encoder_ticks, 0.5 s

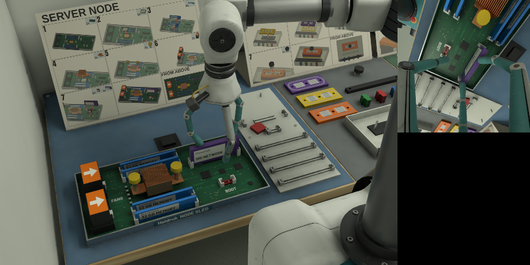R joints 105 29 -94 102 -84 89 -107, 482 -15 918, 3 -1 -100, 100 -1 3, 72, tips 0 -42 199, 35 22 199, -39 20 200. Torso joints 272. Camera -166 242 1575, 71 -23 -66, -33 -94 -2
3245,2373,976,3204,1093,3058,834,72,0,-42,199,35,22,199,-39,20,200,272

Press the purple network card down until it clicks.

3263,2391,990,3185,1134,3084,935,59,0,-34,199,31,17,199,-27,18,200,272
